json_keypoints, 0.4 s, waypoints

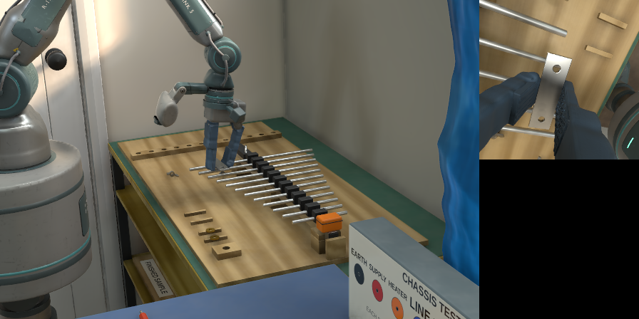R 462 -75 102, -15 -4 -99, -98 -16 15, 22. Base. Camera 177 -1748 707, 19 92 -33, 97 -22 -5
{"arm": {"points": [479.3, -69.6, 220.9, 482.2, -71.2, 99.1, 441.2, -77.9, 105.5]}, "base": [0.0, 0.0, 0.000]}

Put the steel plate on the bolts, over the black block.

{"arm": {"points": [571.8, 49.8, 228.7, 570.3, 49.1, 107.7, 539.3, 45.1, 112.2]}, "base": [0.1, 0.1, 0.000]}
